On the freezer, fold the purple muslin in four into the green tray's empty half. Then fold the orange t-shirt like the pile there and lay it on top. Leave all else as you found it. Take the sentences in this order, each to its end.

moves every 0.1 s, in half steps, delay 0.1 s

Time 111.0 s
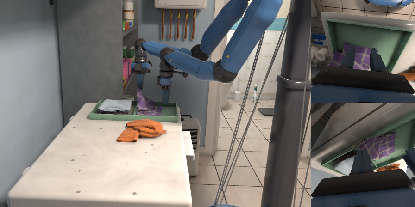C517 R481603658499594466594489467003e557554652 L515611624500599513492513401039e570558559

hold
hold
hold
L486514528493500508495
L473528556485498514500
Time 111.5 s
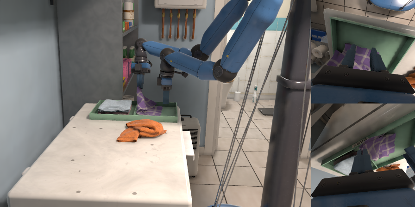C517 R481603658499594466594489467003e557554652 L514613627498599512496512401039e569556562

R500500503499498502500 L467532569483498517500
L468528565484498518500
R500500500500500500500 L481516540490500512500
hold
hold
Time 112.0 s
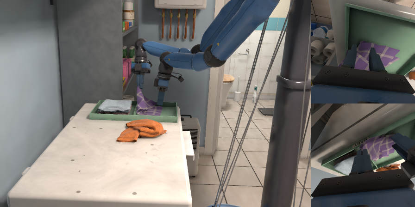C517 R481603659499594465594489468003e557554652 L508619640487599500496499400034e563546577

hold
hold
hold
L500500503
hold
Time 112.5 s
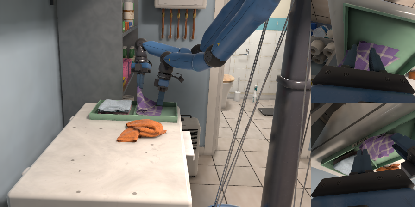C517 R481603658499594466594489468003e557554652 L508618640487599500496500400034e563546576

hold
hold
hold
hold
L501498498
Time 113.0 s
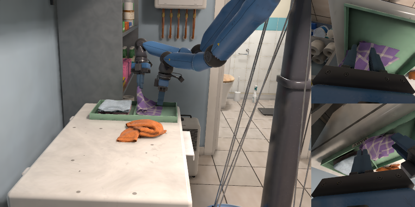C517 R481603658499594466594489468003e557554652 L508618640487599500496500400034e563546576

hold
hold
hold
L500506506502500501492
L501510514
L501512517
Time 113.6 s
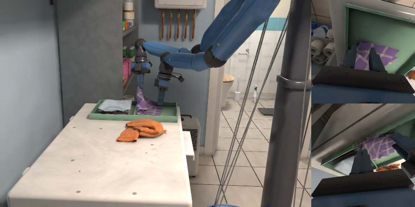C517 R481603658499594466594489468003e557554652 L508619640486599501496500400034e563545577

L502510515
L502510507
L500508497
L498506493
L499506492
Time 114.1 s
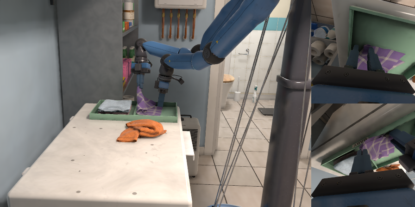C517 R481603658499594466594489468003e557554652 L508622642486599501496500400026e562543579

L501506493
L501506493
L501506493
L501506493
L501506493
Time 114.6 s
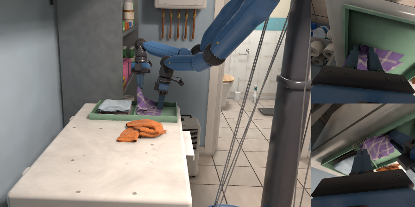C517 R481603658499594466594489468003e557554652 L508624640486599501496501400026e562545578

L501504496
L500502497
hold
L500500500
hold
hold
